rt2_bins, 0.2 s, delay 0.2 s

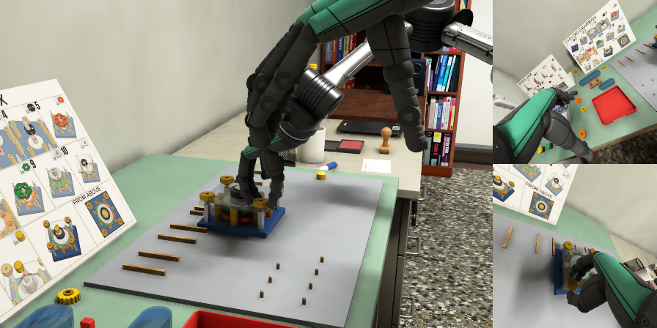R 572 -168 76, -1 0 -100, 81 -58 0, 25, tips 12 26 123, 24 67 125, 5 65 124, -10 40 58, -22 40 53. L 423 292 307, 0 0 -100, -100 0 0, 96, tips 15 12 123, 21 -106 124, 4 -106 125, -13 -107 122, -28 -104 102. Base. Camera 401 732 408, 21 -94 -28, -98 -22 1

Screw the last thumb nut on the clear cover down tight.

0 128 128 128 128 128 202 203 129 134 128 127 125 129 128 125 129 128 128 130 128 128 129 128 128 128 128 128 128 0 128 128 128 128 128 128 128 128 128 128 128 128 128 128 128 128 128 128
